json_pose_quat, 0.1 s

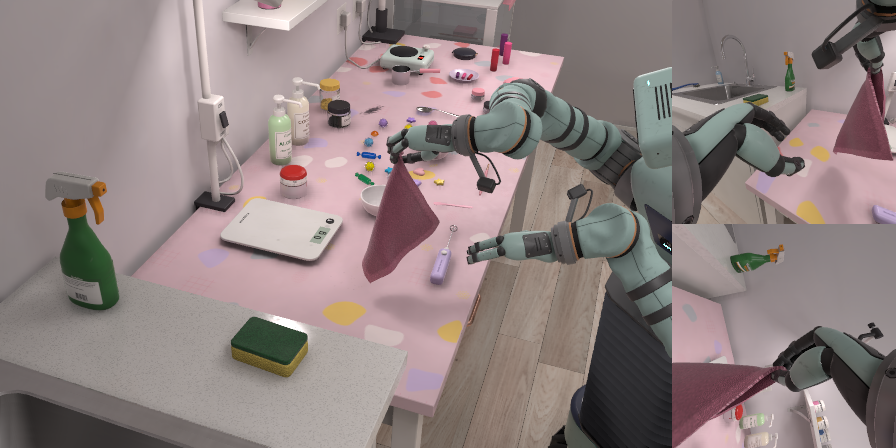R 740 -167 292, 18 -66 -73, 85 -26 45, 0, tips 11 32 103, 17 45 104, 4 45 104. L 678 20 204, 22 -72 -66, -97 -9 -23, 36, tips 13 -15 104, 17 -64 105, 3 -64 105. Camera 1295 818 917, -34 -76 -56, -92 40 1
{"right": {"position": [0.740, -0.167, 0.292], "rotation": [0.353, 0.788, 0.494, -0.109], "gripper": 0.000, "thumb": [0.011, 0.032, 0.103], "index": [0.017, 0.045, 0.104], "middle": [0.004, 0.045, 0.104]}, "left": {"position": [0.678, 0.020, 0.204], "rotation": [0.190, 0.639, -0.648, 0.368], "gripper": 0.036, "thumb": [0.013, -0.015, 0.104], "index": [0.017, -0.064, 0.105], "middle": [0.003, -0.064, 0.105]}}

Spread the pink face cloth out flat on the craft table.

{"right": {"position": [0.738, -0.167, 0.291], "rotation": [0.365, 0.795, 0.467, -0.129], "thumb": [0.015, 0.045, 0.099], "index": [0.017, 0.038, 0.101], "middle": [0.003, 0.042, 0.103]}, "left": {"position": [0.677, 0.019, 0.201], "rotation": [0.204, 0.651, -0.628, 0.375], "middle": [0.004, -0.064, 0.105]}}
